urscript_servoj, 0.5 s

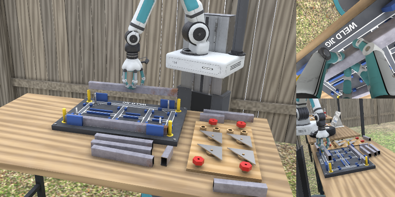R joints 43 15 142 -1 24 -65, 297 -224 115, 0 0 -100, 92 38 0, 21, tips 0 -17 145, 40 -19 154, 9 18 146, -7 18 146, -39 -17 156. Torso joints 796. Base. Camera 1429 698 597, -76 -55 -35, -59 81 2
servoj([0.7539, 0.2537, 2.4731, -0.0127, 0.4133, -1.1366])
rq_move(220)
set_thumb([0.000, -0.017, 0.145])
set_index([0.040, -0.019, 0.154])
set_middle([0.009, 0.018, 0.146])
set_ring([-0.007, 0.018, 0.146])
set_little([-0.039, -0.017, 0.156])
set_torso([0.796])
set_base([0.000, 0.000, 0.0000])

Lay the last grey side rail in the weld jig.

servoj([0.7641, 0.2800, 2.4639, 0.0244, 0.3976, -1.1614])
rq_move(245)
set_thumb([0.000, 0.010, 0.124])
set_index([0.038, -0.005, 0.153])
set_middle([0.000, -0.009, 0.129])
set_ring([0.001, -0.009, 0.128])
set_little([-0.026, 0.002, 0.152])
